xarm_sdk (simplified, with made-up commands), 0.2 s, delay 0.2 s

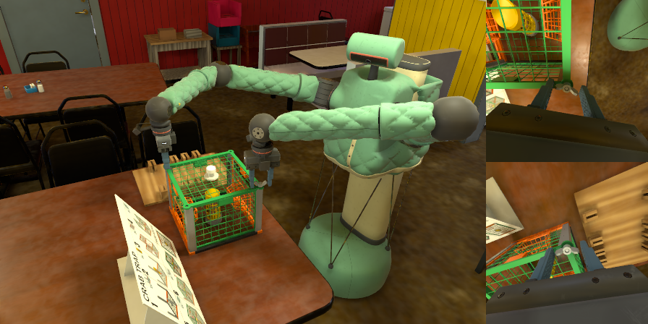R 971 -154 226, 0 0 -100, -27 -96 -1, 50. L 753 143 223, 0 -1 -100, -93 38 0, 50. Camera 1337 916 903, -47 -71 -53, -84 55 0
right.set_servo_cartesian([971.0, -154.5, 226.2, -179.7, -0.1, -15.6])
right.set_gripper_position(386)
left.set_servo_cartesian([752.7, 143.2, 223.3, -179.9, -0.3, -112.3])
left.set_gripper_position(386)

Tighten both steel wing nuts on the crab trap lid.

right.set_servo_cartesian([971.5, -154.9, 225.9, -179.8, -0.1, 9.3])
right.set_gripper_position(70)
left.set_servo_cartesian([752.5, 143.3, 223.9, -180.2, -0.1, -87.4])
left.set_gripper_position(69)
